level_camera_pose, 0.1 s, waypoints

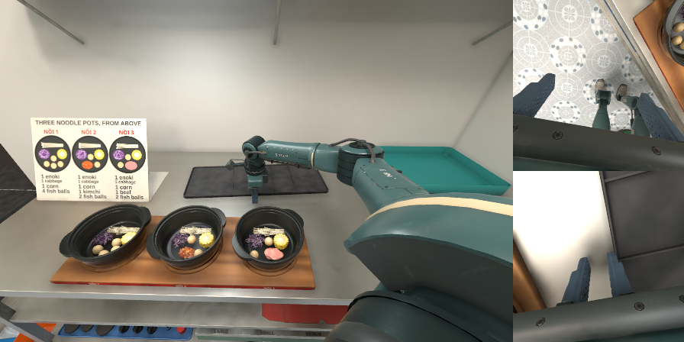R -7 508 560, 0 100 2, -6 -2 100, 24. L -499 284 128, 0 100 0, 79 0 62, 110. Base. Head -38 35. Camera 526, 0 57 82, 100 0 0
R498627390500600502494498600024 L375571282500600500579500562110 B500500500 E500500

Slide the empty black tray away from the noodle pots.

R499627397499600507494493600024 E502501
